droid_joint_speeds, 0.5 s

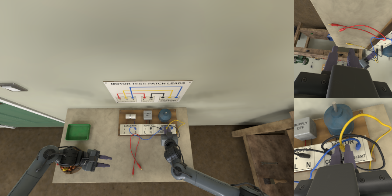R joints -2 28 -71 88 46 -35 38, 346 -130 899, 71 1 -70, 1 -100 -1, 11. L joints -28 43 -7 105 -72 -6 166, 162 214 986, -14 -70 -70, 98 -20 1, 26. Torso joints 699. Base. Head 0 69. Camera 216 0 1806, 36 0 -93, 0 -100 0

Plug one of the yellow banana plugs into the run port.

[0.00, -0.04, 0.01, -0.10, -0.03, 0.06, 0.05, 1.00, 0.00, 0.00, 0.00, 0.00, 0.00, 0.00, 0.00, 0.73, 0.000, 0.000, 0.000, 0.000, 0.00, 0.00]
